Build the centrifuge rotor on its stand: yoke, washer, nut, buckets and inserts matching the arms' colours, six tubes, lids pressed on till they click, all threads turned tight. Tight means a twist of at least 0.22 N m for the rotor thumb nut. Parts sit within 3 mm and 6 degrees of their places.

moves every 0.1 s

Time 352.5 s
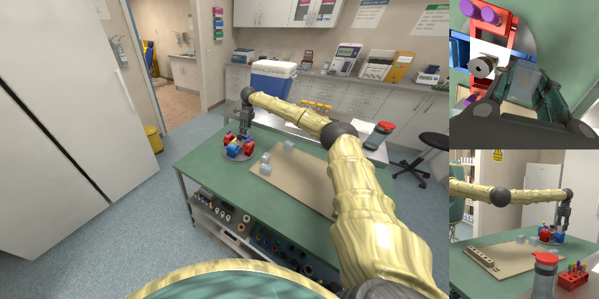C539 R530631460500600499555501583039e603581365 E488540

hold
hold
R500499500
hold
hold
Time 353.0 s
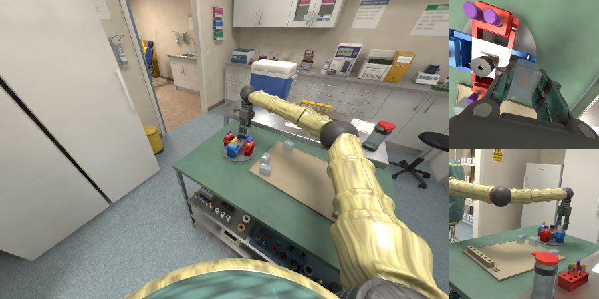C539 R530630460501600499555500583039e603580366 E488540

hold
R500500500500502500500
R500503501500503500500
R500503500
R500503500500501500500
hold
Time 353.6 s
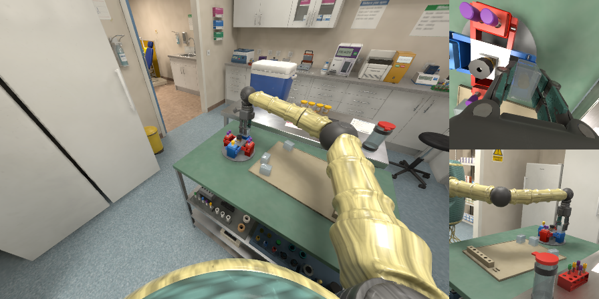C539 R530632461500600499557501582039e603581366 E488540

R500500500500501500510
R500499500501501500503
R500499500501501499506
R499500499500500499500
hold
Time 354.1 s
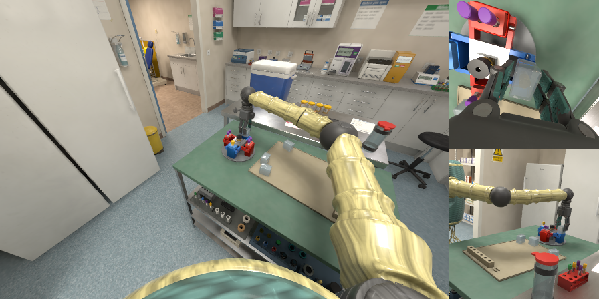C539 R530632461500600499558500582050e602581366 E488540

hold
R500498500
R500493500
R499486499
R499479499
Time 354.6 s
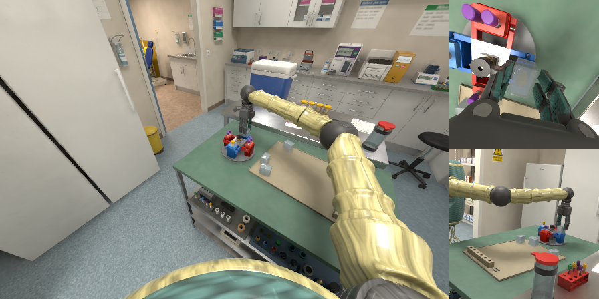C539 R530629461501600499558501582050e602580366 E488540

R500476499
R500483498
R501492495
R503498490
R505499486
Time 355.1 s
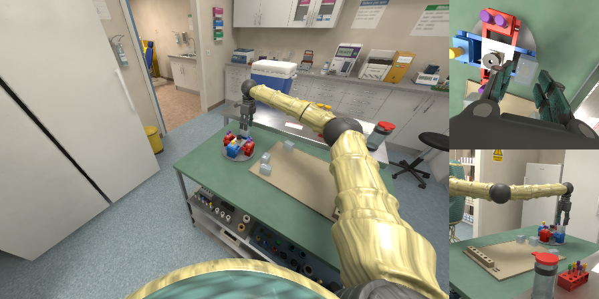C539 R531622458501600499558500582050e605576365 E488540

R506499480500499500500e519505491
R508499475500498500500
R510500470
R512499466500498501503
R513499460
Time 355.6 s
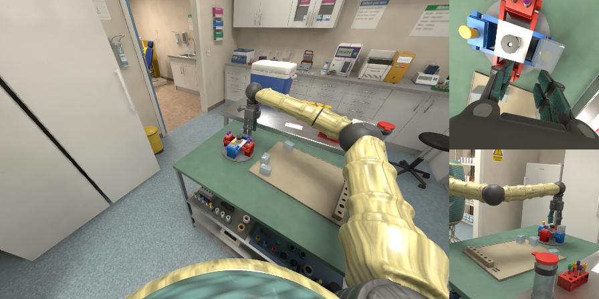C539 R536623444500600500555500583050e618578358 E488540

R515499455499498500500
R516500451499498500500e536504474
R517502449499497500500e537505472
R517506449499497500500e535505471
R516507452e532501471
